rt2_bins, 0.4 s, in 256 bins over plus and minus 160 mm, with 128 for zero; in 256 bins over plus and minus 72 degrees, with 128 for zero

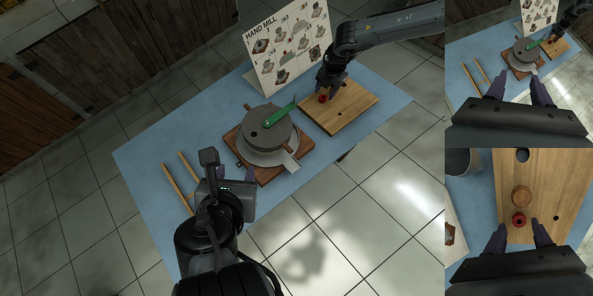R 504 -566 78, 0 0 -100, -95 31 0, 52. L 637 -27 442, 19 -65 -73, -96 -27 -1, 50. Base. Camera 539 77 867, 31 -31 -90, -90 -39 -18

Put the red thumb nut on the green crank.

0 127 128 106 128 128 128 114 128 128 128 128 128 128 121 128 128 128
